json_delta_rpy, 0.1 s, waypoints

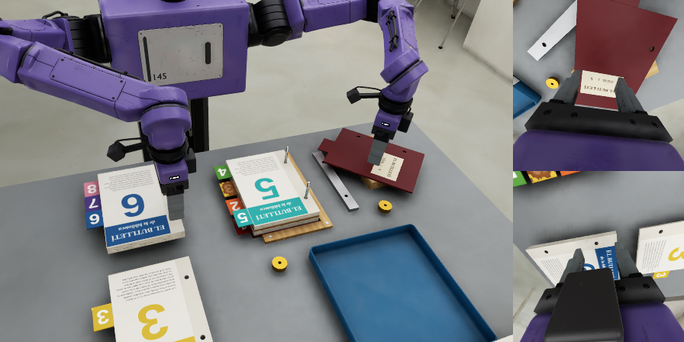R 493 -106 91, 0 -1 -100, 100 0 0, 58. L 451 387 75, -1 0 -100, -71 71 0, 64. Base. Camera 1090 -183 726, -68 28 -68, 33 94 6

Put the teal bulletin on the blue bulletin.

{"right": {"position": {"x": 17.0, "y": 75.1, "z": 4.7}, "rotation": {"roll": 0.3, "pitch": -0.1, "yaw": 0.1}}, "left": {"position": {"x": 0.2, "y": 0.4, "z": 0.0}, "rotation": {"roll": -0.3, "pitch": -0.4, "yaw": -0.4}}}
